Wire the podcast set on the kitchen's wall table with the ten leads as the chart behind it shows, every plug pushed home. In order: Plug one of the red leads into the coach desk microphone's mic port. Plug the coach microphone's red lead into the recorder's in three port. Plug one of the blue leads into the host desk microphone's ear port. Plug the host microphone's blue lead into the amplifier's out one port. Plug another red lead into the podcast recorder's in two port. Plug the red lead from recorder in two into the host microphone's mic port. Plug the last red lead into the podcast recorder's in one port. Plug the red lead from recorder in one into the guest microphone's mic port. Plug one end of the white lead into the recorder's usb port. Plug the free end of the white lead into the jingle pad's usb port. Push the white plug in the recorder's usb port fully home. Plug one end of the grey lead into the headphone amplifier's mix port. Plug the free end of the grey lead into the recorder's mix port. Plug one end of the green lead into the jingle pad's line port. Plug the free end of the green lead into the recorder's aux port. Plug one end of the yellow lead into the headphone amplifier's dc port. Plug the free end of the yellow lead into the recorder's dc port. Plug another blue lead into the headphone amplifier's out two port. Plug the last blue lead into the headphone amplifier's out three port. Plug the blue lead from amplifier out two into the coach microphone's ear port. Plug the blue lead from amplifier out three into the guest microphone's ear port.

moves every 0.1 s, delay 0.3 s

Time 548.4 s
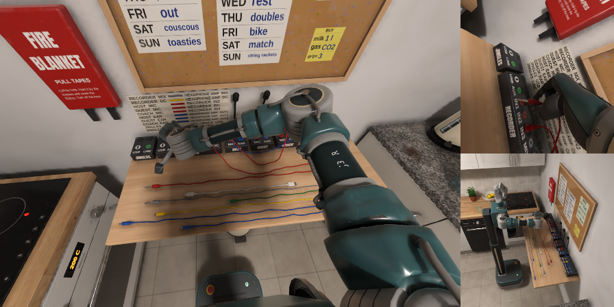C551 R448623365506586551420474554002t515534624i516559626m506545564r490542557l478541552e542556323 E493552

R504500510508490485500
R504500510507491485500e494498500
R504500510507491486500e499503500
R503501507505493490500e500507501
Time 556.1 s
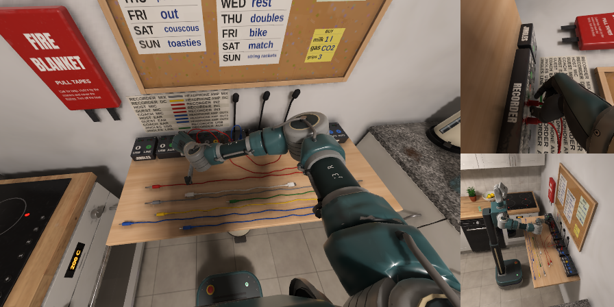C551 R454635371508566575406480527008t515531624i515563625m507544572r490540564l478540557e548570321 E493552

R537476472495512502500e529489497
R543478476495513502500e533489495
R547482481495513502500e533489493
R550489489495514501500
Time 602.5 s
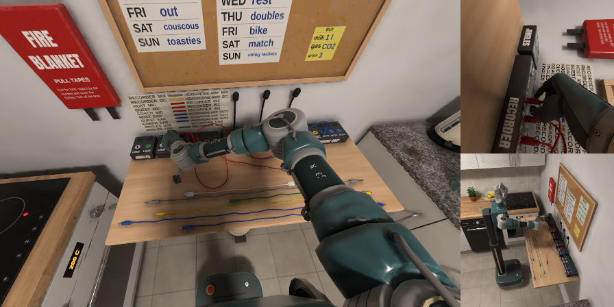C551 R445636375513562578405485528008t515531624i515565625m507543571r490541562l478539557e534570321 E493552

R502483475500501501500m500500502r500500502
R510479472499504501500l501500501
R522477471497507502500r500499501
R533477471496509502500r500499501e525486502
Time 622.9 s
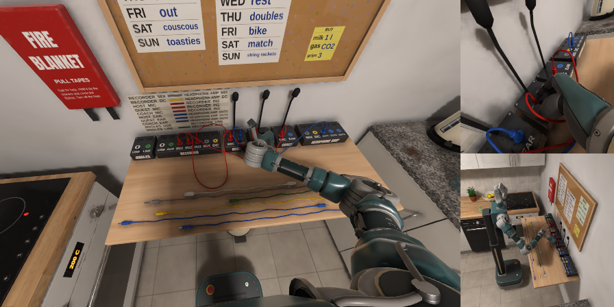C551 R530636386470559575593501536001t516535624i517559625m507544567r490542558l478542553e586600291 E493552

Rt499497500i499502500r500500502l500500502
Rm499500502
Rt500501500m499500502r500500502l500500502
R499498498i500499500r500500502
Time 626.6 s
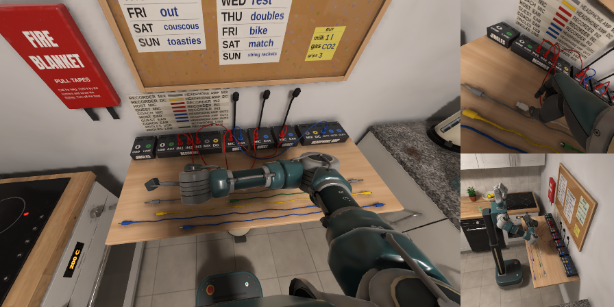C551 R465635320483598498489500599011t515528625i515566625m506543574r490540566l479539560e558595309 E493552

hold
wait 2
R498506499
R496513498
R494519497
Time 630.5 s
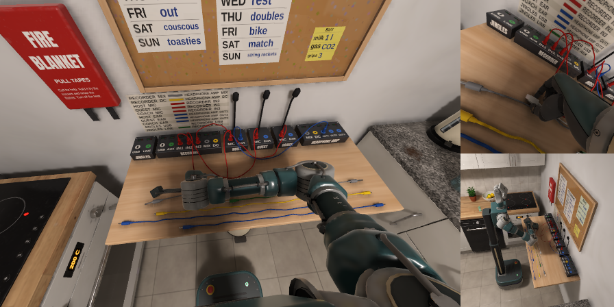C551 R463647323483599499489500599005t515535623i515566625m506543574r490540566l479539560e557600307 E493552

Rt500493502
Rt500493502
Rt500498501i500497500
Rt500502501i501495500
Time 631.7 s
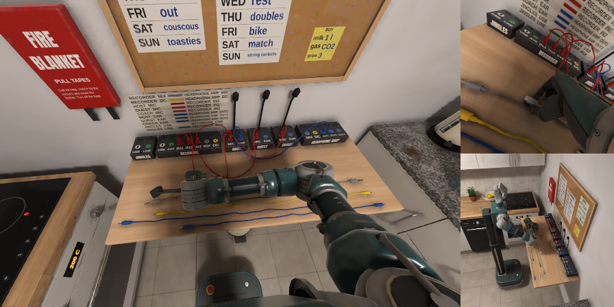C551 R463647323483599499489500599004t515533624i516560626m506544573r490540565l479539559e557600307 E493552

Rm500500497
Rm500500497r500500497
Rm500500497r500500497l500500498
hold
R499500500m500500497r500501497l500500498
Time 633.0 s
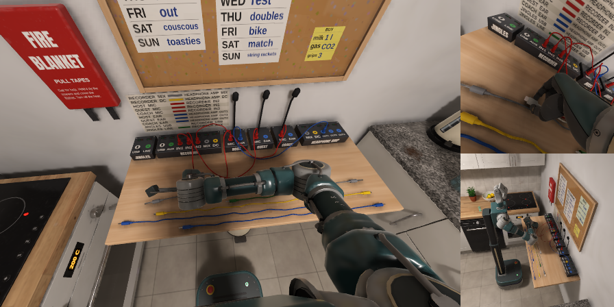C551 R460644322483599499491499600003t515534624i516560625m506545563r490541557l478541551e554599307 E493552

R460498495504505500500e455503496
R463498500504505500500e459500496
R466496507504504500500
R474493518504504500500
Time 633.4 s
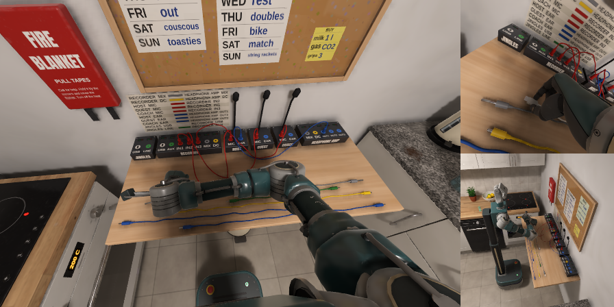C551 R446643321483598505496494600003t515534624i516560625m506545563r490542556l478542551e539601308 E493552

R481489526504504500500
R490487532504505500500
R496486534504505500500e493487507
R501486535505504500500e498486508
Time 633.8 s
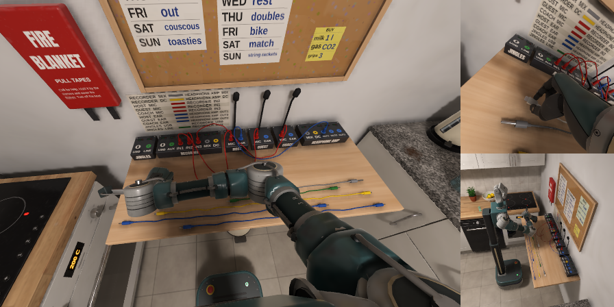C551 R433641328484598512503488599003t515534624i516560625m506545563r490542556l478542551e523599307 E493552

R503485536505504500500e500486508
R504486536504505500500e499487507
R504489536504505500500
R503492537504504500500
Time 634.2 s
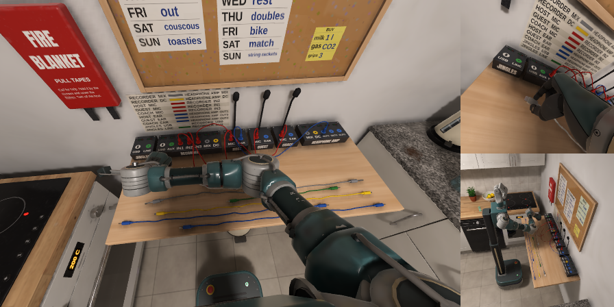C551 R432635343486597519509482598003t515534624i516560625m506545563r490542556l478542551e520594309 E493552

R502496537504504500500
R501501532504504500500
R500505525504503500500
R500507515
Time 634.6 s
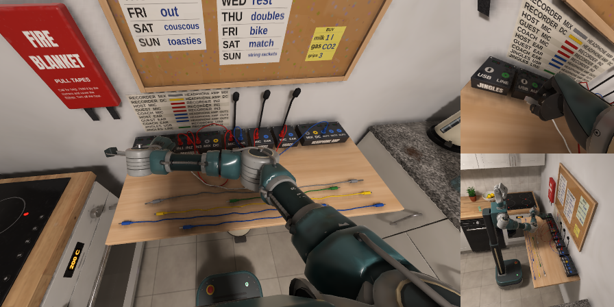C551 R433632356487596524514478596003t515534624i516560625m506545563r490542556l478542551e520590311 E493552

R500506507
R500504501
hold
hold
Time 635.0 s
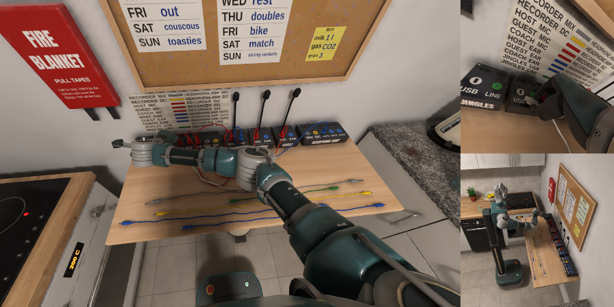C551 R433634366488595528518474595003t515534624i516560625m506545563r490542556l478542551e517589310 E493552

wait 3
R501499499
hold
R501499499
hold
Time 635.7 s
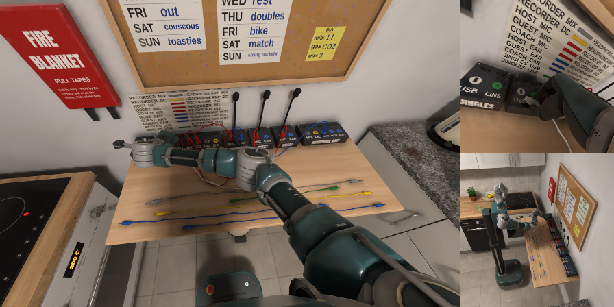C551 R433634366488595528518474595003t515534624i516560625m506545563r490542556l478542551e517590310 E493552

hold
R501502499500498501500t501508498i501493498e503498502
R501506498500497501500t501506498i501495498m500500501r499500501l501499501
R501507498500497500500i501496499m500499502r500500502
R500506498t501505499m500499503r500500503l501499502
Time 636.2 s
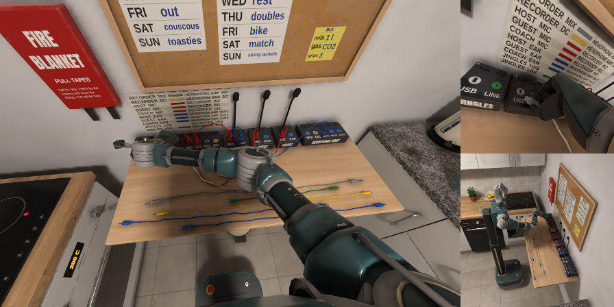C551 R434635366487595528517474595004t515534624i516560625m506545563r490542556l478542551e517589310 E493552

R500506499t500503499m500499503r500499502l500499502
R500506499500500502500i500495499m500500503r500499502l500499502
R501505499501498507500r500499502l500499502
R503505499502497512500t500501500m500500502
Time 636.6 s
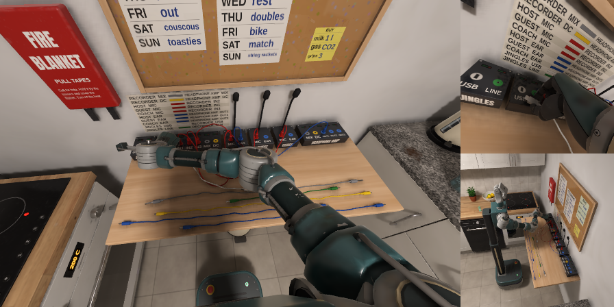C551 R434637366486595528515474595003t515536624i516562626m507544566r490542559l479541553e518590310 E493552

R504505499502496515500
R504505499503495517500r500500501l501500501
R503505499503495518500t499501500m500500501e529513498
R503506499503495518500
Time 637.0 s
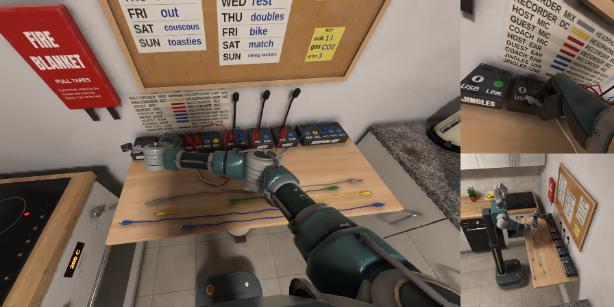C551 R434638367472591529515474595003t515535624i515563626m507544568r490541561l478540555e525594311 E493552

R503506499502495518500r500500501
R503506499502495518500m500500501
R502505499502496516500
R502505499502496513500
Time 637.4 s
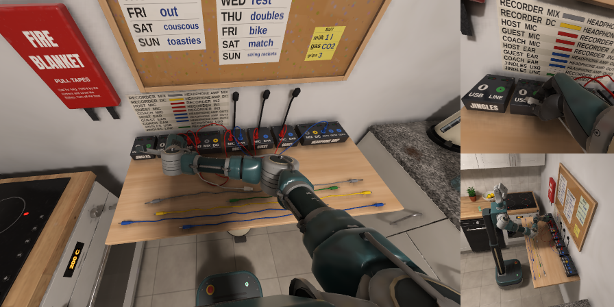C551 R434637367448580530514474595003t516535624i515562626m507544569r490541562l479540556e536599309 E493552

R500505499502498508500
hold
R499503499500500501500
hold
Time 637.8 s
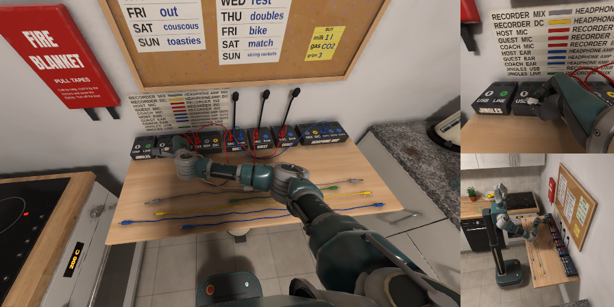C551 R435638367434569528514474596003t516535624i515562626m507544570r490541562l479540556e541603306 E493552

hold
R499501499t497503499i501492497
R499500499t497506498i502488496m500500498r500500498l500500499
R499498499t498507498i502488496m500500497r500500497l500500498e499496503
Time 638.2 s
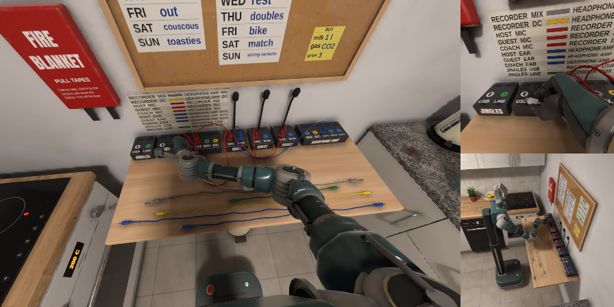C551 R434638367432568528514474596003t516535624i515562626m507544570r490541562l479540556e542604305 E493552

R499495497
R498492492500500499500t500508498i502490497m500500497r500500497l500501498
R496490485500501498500
R493490481500501497500t501510498m500500497r500501498l500501498
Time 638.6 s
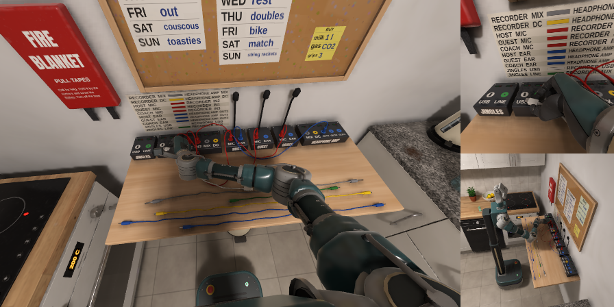C551 R435637366432568528514474596003t514533624i516560625m507544567r490541560l479540554e543603306 E493552

R489491481500501497500
R484493492500501496500
R480496504499501496500t503510497i501492498m500501498r499501499l500501499e476491506
R481501512499501496500e475490506
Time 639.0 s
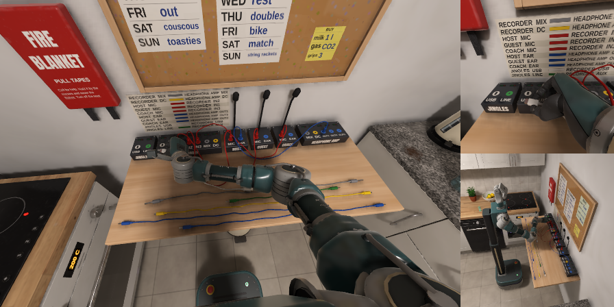C551 R433634360435570529515474595003t513533625i516559625m507544564r490542557l478541552e541603306 E493552

R484505514e478492503
R490507509500501498500
R495505504
R499504500
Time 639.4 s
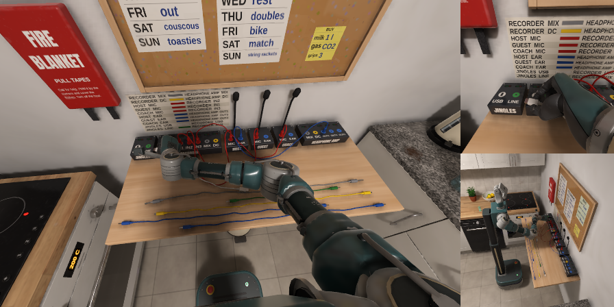C551 R426634364439574529515474596004t514534624i516560626m507545562r490542557l478542551e533600307 E493552

hold
hold
hold
hold
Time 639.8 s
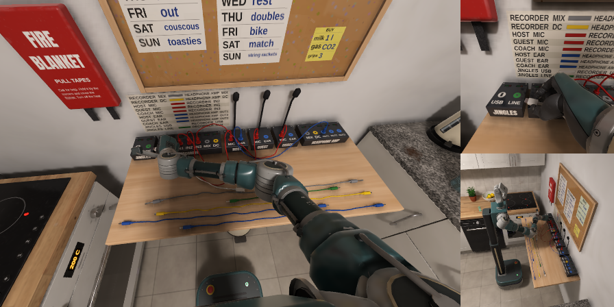C551 R424636365440574530515474595004t514534624i516561626m507545562r490542557l478542551e530600307 E493552

R500503498500501501500t502507498i500492498m500500501
R500506497500502501500t502506498i500494498m500500502l501499501
R500507497t502505499m500500503r500500501
R499505499500501500500t502505499i501495499m500499503r500499502l501499502
R500505499t501504499m500499503r500499503l500499502
R500505499i501495499l500499502
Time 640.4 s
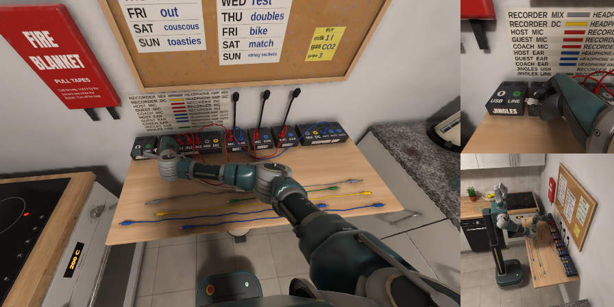C551 R424638364440574531517474595004t515534624i515561626m507545564r490542557l478541552e530602306 E493552

Rt499503499m499500502r500500502l500499502
Ri500495498m499500502r500500502
hold
Rt498502499m500500502l501500501
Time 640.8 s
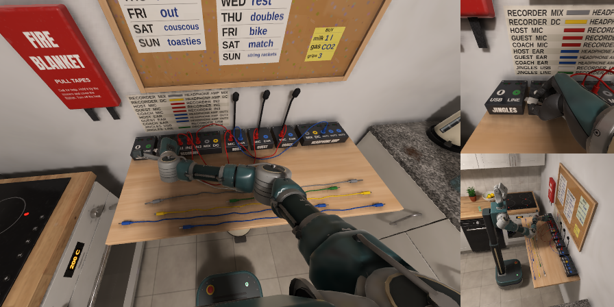C551 R424638365440573531517474595003t517534624i516562626m507544567r490541560l478540554e529602306 E493552

Rt499504499i501492498r500500501
R500502499t499508498i502488497m501500500r500499500
R500500499t500513496i503483494m500500497r500500498l500501498
R499495498
R500490495500500500500t499513496m500500497r500501497
R501484489t500514496i501486495m500500497r500501497l500501498
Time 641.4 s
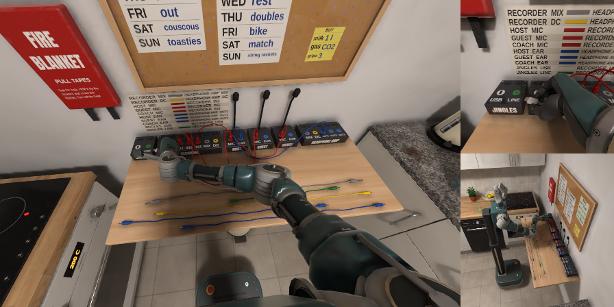C551 R424638365440574531517474595003t516535624i516561626m507544568r490541561l479540555e529602306 E493552

R502480482e508496504
R502476475500500501500e508497504
R503475470t503515495i502487496m500501498r500501498l500501498e508498503
R503476468e506500501
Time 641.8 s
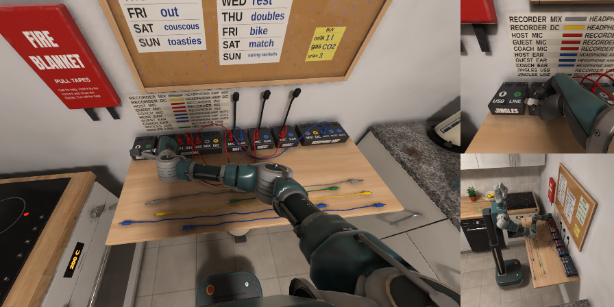C551 R425633361440574531517475595003t513534624i516560625m507544565r490542558l478541552e531601306 E493552

R502478470e503499501
R501483477
R501488484
hold
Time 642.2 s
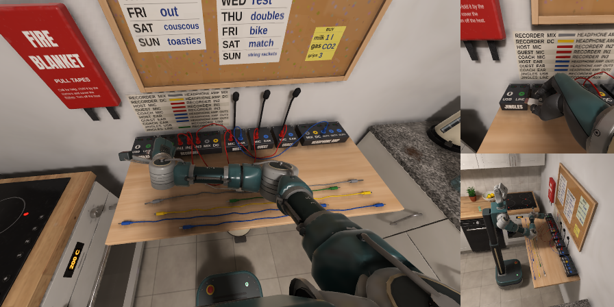C551 R426623349439573531518475595003t514534624i516560625m507545563r490543556l478542551e534601307 E493552

R500498496
hold
Rt504514495
hold
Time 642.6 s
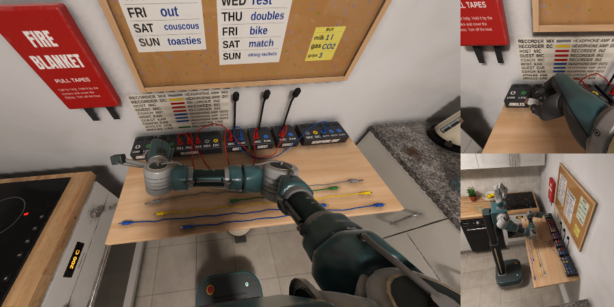C551 R427620345439573531518475595003t514534624i516560625m507545563r490543556l478542551e534601307 E493552

hold
R499500499
hold
hold
R499500499
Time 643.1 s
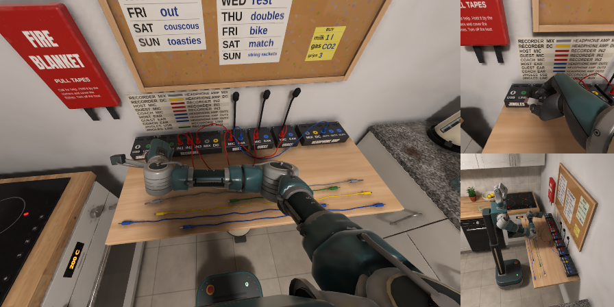C551 R427620345439573531518475595003t515534624i516560625m507545563r490543556l478542551e534601307 E493552

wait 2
R501500499
R503499500 B500501502
R507499501500501500500 B500503504
R510500502 B501505507
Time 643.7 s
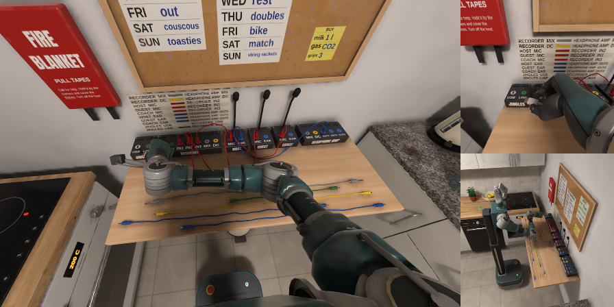C551 R427620345439573531518475595003t515534624i516560625m507545563r490543556l478542551e534601307 E493552

R513500503500502500500 B501507508
R517500505501502500500e515498501 B501508511
R521500506501503500500e518498502 B501510513
R523499505500503500500e520498501 B501511515
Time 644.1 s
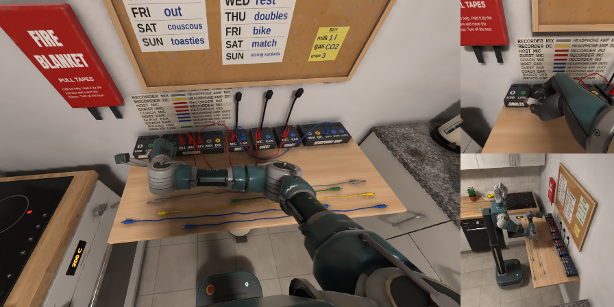C551 R430620346439573531519475595003t515534624i516560625m507545563r490543556l478542551e537601307 E493552

R526500506500503499500e521500500 B501512516
R529500506500504499500e524499499 B501513517
R532500506500504500500e527499498 B501515519
R533499507500504500500e528498497 B501516520
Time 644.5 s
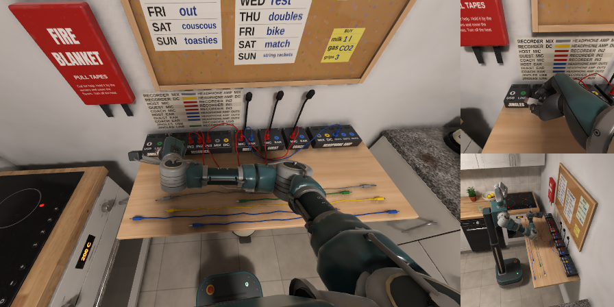C551 R440620349441573534523475594003t515534624i516560625m507545563r490543556l478542551e545601307 E493552

R534500507500504500500e530498495 B501516521
R536500506500505500500e531497494 B502516522
R538500506500505500500t501514496e532496493 B502517523
R539500505500505499500e532496492 B502518523
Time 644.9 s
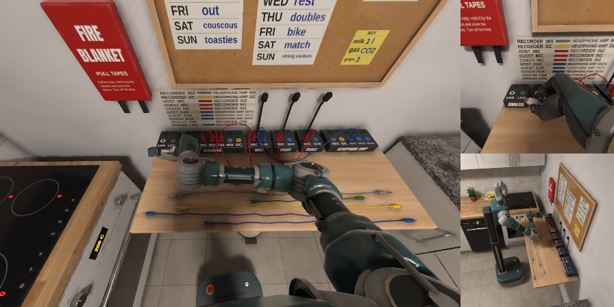C551 R452620352443573537527475593003t515534624i516560625m507545563r490543556l478542551e555601306 E493552

R538500505500505499500e532496491 B501518523
R538499503500505500500e532494490 B501518523
R538500503500504500500e532493489 B501517523
R538500502500504500500e531492488 B501517522
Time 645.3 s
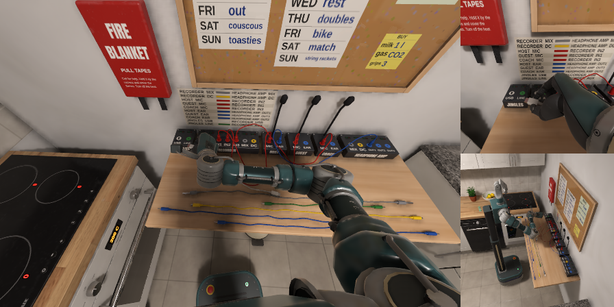C551 R468620355446573541534475591003t514534624i516560625m507545563r490543556l478542551e568599303 E493552

R536500502500504500500e529492487 B501516521
R535499502501505500500e527491487 B502516520
R532499501501504499500 B502515519
R530500500500504499500 B501514518
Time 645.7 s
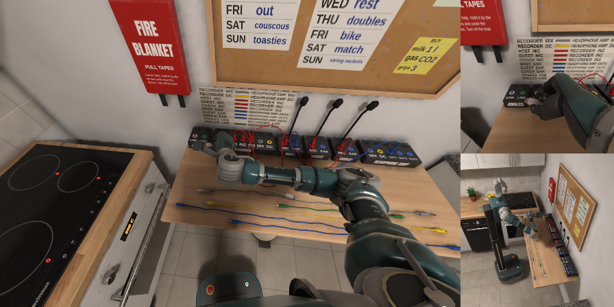C551 R486620357448573544540475588003t514534624i516560625m507545563r490543556l478542551e582596298 E493552

R527500499500503500500 B501512517
R525500498500503500500 B501511515
R522499499500503500500 B501510513
R518500499e514491493 B501509511
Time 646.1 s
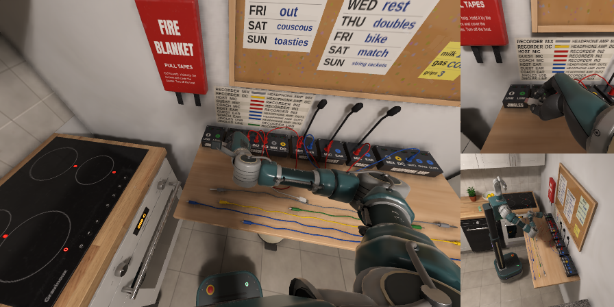C551 R499620357451573547545475586003t514534624i516560625m507545563r490543556l478542551e591593292 E493552

R514500499500502500500 B501507509
R511499499 B500505507
R508499499 B500504505
hold
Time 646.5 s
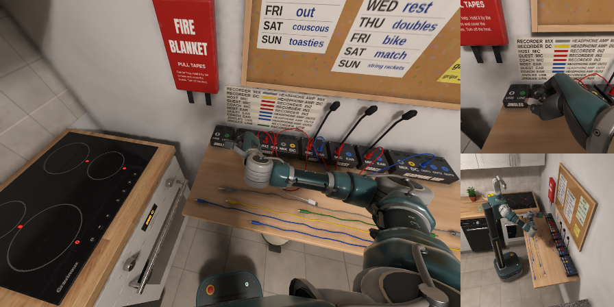C551 R506620357452573549547475584003t514534624i516560625m507545563r490543556l478542551e596591289 E493552

hold
R499500499
hold
hold
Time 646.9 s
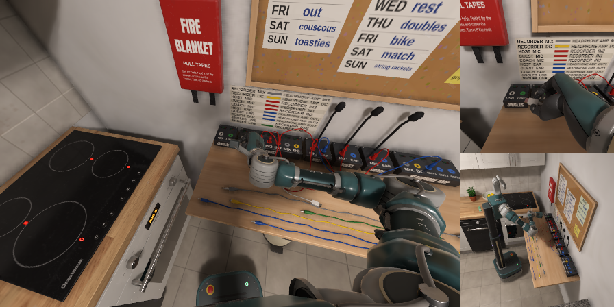C551 R509620357453573549548475584003t514534624i516560625m507545563r490543556l478542551e598589288 E493552

hold
hold
R499500501499500497500
R499500503498499494500
R499500507496498490500t503514495
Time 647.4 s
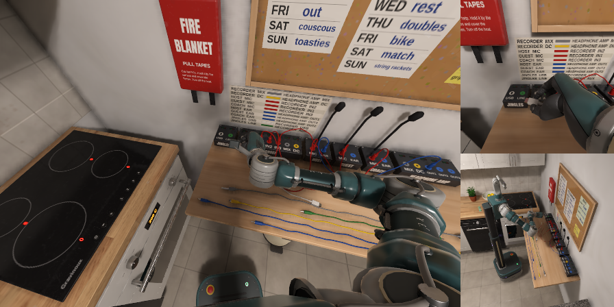C551 R509620357453573549548475584003t514534624i516560625m507545563r490543556l478542551e598589288 E493552

R498499509494498486500
R498500511493497484500
R498500512492497482500
R499501513492497482500
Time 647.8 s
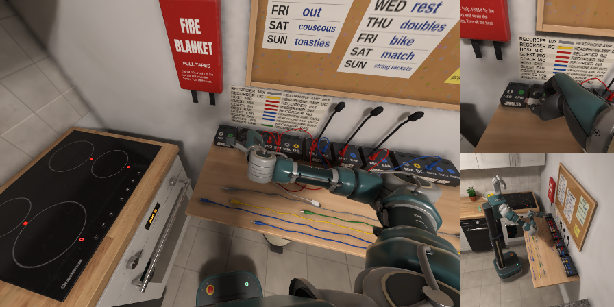C551 R509621360462581544543473586003t515534624i516560625m507545563r490543556l478542551e596587292 E493552

R498501512493497482500e483487521
R497502512493497482500e481488521
R496500512493497482500
R496501512492497482500
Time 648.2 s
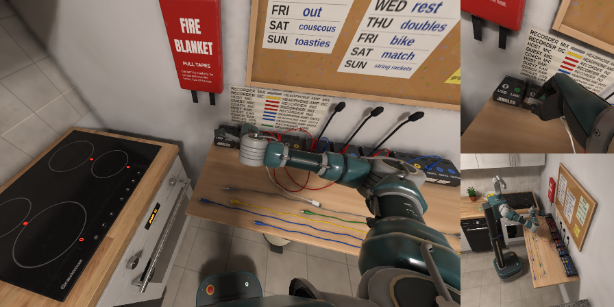C551 R510622365482593533532474591003t515534624i516560625m507545563r490543556l478542551e590583300 E493552

R496501512492497482500
R497502512493497482500
R498502512493497482500
R498503512493497482500
